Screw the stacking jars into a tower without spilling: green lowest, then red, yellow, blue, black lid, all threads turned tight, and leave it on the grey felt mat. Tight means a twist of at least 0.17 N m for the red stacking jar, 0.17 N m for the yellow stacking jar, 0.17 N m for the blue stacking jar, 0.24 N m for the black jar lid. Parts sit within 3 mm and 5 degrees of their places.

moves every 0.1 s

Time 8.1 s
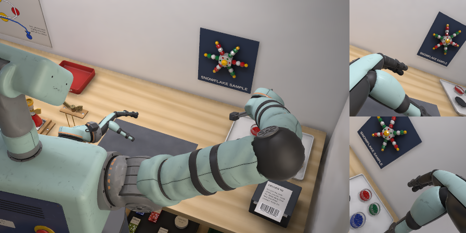C548 R564721456522596515522480595081t513490603i518589604m503590605e540646361 L464753471594534495494500400081t513510603i518411604m503410605e352758433

R570498535503505490500e536562512
R565511530499505494500e530565520
R555525525496503499500e523567528
R539538523493499503500e515565535
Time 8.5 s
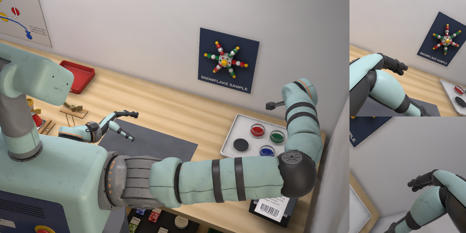C548 R591729468525596510526483595081t513490603i518589604m503590605e553674370 L464753471594534495494500400081t513510603i518411604m503410605e352758433

R523549521492495506500e506561537
R506554521492491508500e498557538
R492554520493488510500
R482550519495487510500
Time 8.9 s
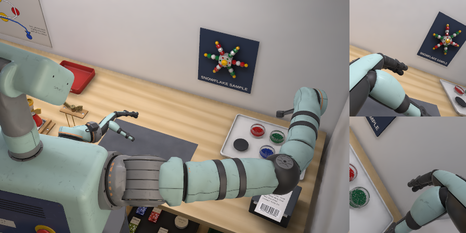C548 R593753477510600502512497599081t513490603i518589604m503590605e554699386 L464753471594534495494500400081t513510603i518411604m503410605e352758433

R477541516497487508500
R477531512498489507500
R483520508499493505500
R490509504500497502500
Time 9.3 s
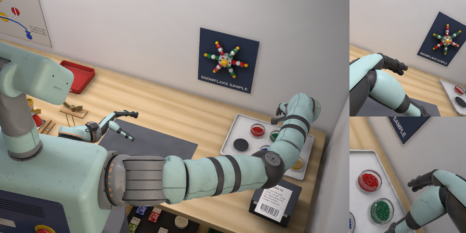C548 R585766482500600500498500600081t513490603i518589604m503590605e549709397 L464753471594534495494500400081t513510603i518411604m503410605e352758433

hold
hold
hold
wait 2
R498497499
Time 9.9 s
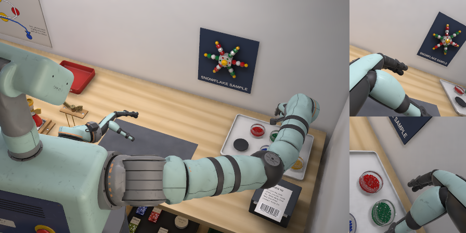C548 R584766482500600500498500600081t513490603i518589604m503590605e549710398 L464753471594534495494500400081t513510603i518411604m503410605e352758433

R498496499
R498496499
hold
hold
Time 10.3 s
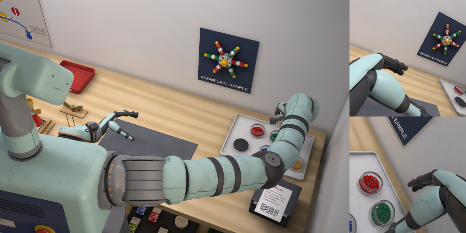C548 R584765482500600500498500600081t513490603i518589604m503590605e549710397 L464753471594534495494500400081t513510603i518411604m503410605e352758433

R498505500t500502501i500498501m500497500
R498512500t500508501i500492501m500492500
R498518500t500506501i500494501m500499500
R498521501t500517503i500489502m500494500
